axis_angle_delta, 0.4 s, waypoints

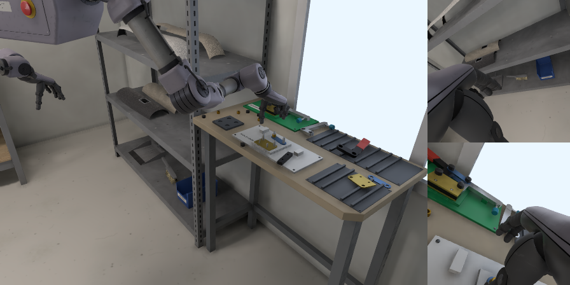R 469 -557 78, 2 -2 -100, 77 -64 3, 82, tips 15 0 124, 25 98 126, 5 95 125, -11 40 66, -27 38 59. L 180 300 116, 0 0 -100, -100 0 0, 96, tips 15 12 123, 26 -105 124, 5 -106 125, -16 -106 122, -40 -102 103. Base. Camera -698 -819 628, 80 35 -49, 40 -92 0

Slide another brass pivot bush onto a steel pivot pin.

right position: 8.3 5.9 -0.9; rotation: 0.02 0.06 1.00 18.1; gripper: 4.9; thumb: 0.0 1.7 0.0; index: -0.2 -1.7 0.0; middle: 0.0 -1.8 0.0; ring: 0.0 0.0 0.0; little: 0.0 0.0 -0.1
left position: 0.0 0.0 0.0; rotation: -0.16 -0.68 -0.71 0.6
base: 0.0 0.0 0.0
